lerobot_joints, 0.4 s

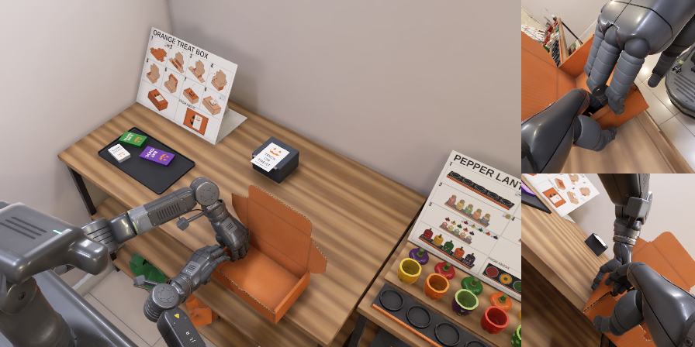R joints 21 -4 -71 90 -46 -75 64, 412 129 856, 53 -6 -85, 84 19 51, 56, tips 15 12 124, 22 84 125, 3 82 125, -13 82 122, -27 85 109. L joints 41 22 -38 68 70 -81 -71, 491 133 819, 1 6 -100, 4 100 6, 5, tips 15 -38 123, 21 -58 124, 4 -58 125, -13 -58 121, -27 -58 109. Torso joints 360. Base. Camera -27 -389 1958, 53 42 -74, 61 -79 -1
{"right_j1.pos": 21.0, "right_j2.pos": -3.7, "right_j3.pos": -71.5, "right_j4.pos": 89.9, "right_j5.pos": -45.7, "right_j6.pos": -74.8, "right_j7.pos": 63.6, "right_grip.pos": 58, "right_thumb_x.pos": 15.0, "right_thumb_y.pos": 11.9, "right_thumb_z.pos": 124.2, "right_index_x.pos": 22.4, "right_index_y.pos": 83.9, "right_index_z.pos": 125.3, "right_middle_x.pos": 2.9, "right_middle_y.pos": 82.0, "right_middle_z.pos": 125.3, "right_ring_x.pos": -12.6, "right_ring_y.pos": 82.3, "right_ring_z.pos": 121.6, "right_little_x.pos": -27.1, "right_little_y.pos": 84.5, "right_little_z.pos": 109.2, "left_j1.pos": 41.3, "left_j2.pos": 21.7, "left_j3.pos": -38.1, "left_j4.pos": 68.4, "left_j5.pos": 70.1, "left_j6.pos": -81.4, "left_j7.pos": -70.6, "left_grip.pos": 5, "left_thumb_x.pos": 15.0, "left_thumb_y.pos": -38.0, "left_thumb_z.pos": 123.1, "left_index_x.pos": 20.9, "left_index_y.pos": -57.8, "left_index_z.pos": 124.3, "left_middle_x.pos": 4.1, "left_middle_y.pos": -58.0, "left_middle_z.pos": 124.6, "left_ring_x.pos": -12.5, "left_ring_y.pos": -58.1, "left_ring_z.pos": 121.0, "left_little_x.pos": -27.1, "left_little_y.pos": -58.2, "left_little_z.pos": 108.9, "t1.pos": 359.7, "forward.pos": 0.0, "left.pos": 0.0, "turn_left.pos": 0.0}

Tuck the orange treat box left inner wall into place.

{"right_j1.pos": 22.6, "right_j2.pos": -3.4, "right_j3.pos": -72.3, "right_j4.pos": 91.1, "right_j5.pos": -43.5, "right_j6.pos": -76.6, "right_j7.pos": 63.0, "right_grip.pos": 57, "right_thumb_x.pos": 15.1, "right_thumb_y.pos": 11.7, "right_thumb_z.pos": 124.2, "right_index_x.pos": 20.1, "right_index_y.pos": 79.9, "right_index_z.pos": 125.3, "right_middle_x.pos": 5.4, "right_middle_y.pos": 82.0, "right_middle_z.pos": 125.1, "right_ring_x.pos": -12.6, "right_ring_y.pos": 82.2, "right_ring_z.pos": 121.7, "right_little_x.pos": -27.1, "right_little_y.pos": 84.0, "right_little_z.pos": 109.2, "left_j1.pos": 41.3, "left_j2.pos": 21.7, "left_j3.pos": -38.1, "left_j4.pos": 68.6, "left_j5.pos": 70.1, "left_j6.pos": -81.5, "left_j7.pos": -70.4, "left_grip.pos": 0, "left_thumb_x.pos": 13.0, "left_thumb_y.pos": -49.0, "left_thumb_z.pos": 119.1, "left_index_x.pos": 20.9, "left_index_y.pos": -49.8, "left_index_z.pos": 121.3, "left_middle_x.pos": 4.3, "left_middle_y.pos": -53.4, "left_middle_z.pos": 122.6, "left_ring_x.pos": -12.4, "left_ring_y.pos": -56.8, "left_ring_z.pos": 120.5, "left_little_x.pos": -27.2, "left_little_y.pos": -58.2, "left_little_z.pos": 108.9, "t1.pos": 359.5, "forward.pos": 0.0, "left.pos": -0.1, "turn_left.pos": 0.0}
